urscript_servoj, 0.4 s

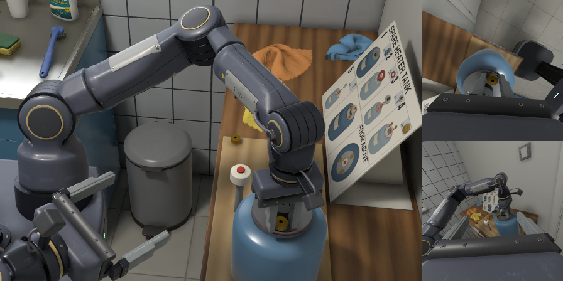R joints 5 -34 -12 143 67 56 81, 300 -138 1173, 63 77 -14, 74 -64 -21, 110. L joints 8 61 63 76 115 -92 -14, 523 32 980, 0 0 -100, -95 -32 0, 30. Torso joints 503. Base. Camera 448 -664 1773, -6 75 -66, 100 10 2
servoj([0.0911, -0.5990, -0.2112, 2.4909, 1.1729, 0.9722, 1.4127]) # right
rq_move(0) # right
servoj([0.1343, 1.0626, 1.1046, 1.3218, 2.0046, -1.5985, -0.2404]) # left
rq_move(186) # left
set_torso([0.503])
set_base([0.000, 0.000, 0.0000])

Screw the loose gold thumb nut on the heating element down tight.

servoj([0.1195, 1.0401, 1.0600, 1.3164, 2.0402, -1.5726, 0.0627]) # left
rq_move(198) # left
set_base([0.000, 0.000, -0.0001])
